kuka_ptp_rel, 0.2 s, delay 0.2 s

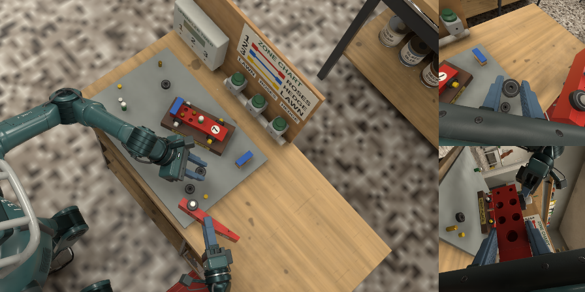R joints 25 31 -9 95 -67 65 -152, 514 -142 172, 28 96 0, 1 -1 100, 44. L joints 62 19 -50 102 -136 79 26, 561 -11 183, 59 -45 -67, -60 -80 0, 29. Torso joints 342. Base. Camera 299 -289 1420, 26 24 -94, 88 -46 12

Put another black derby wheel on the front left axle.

R: GRIP(34.0)
L: PTP_REL {A1 3.48, A2 -6.30, A3 -1.79, A4 -4.26, A5 -2.24, A6 2.04, A7 3.69}
L: GRIP(0.0)
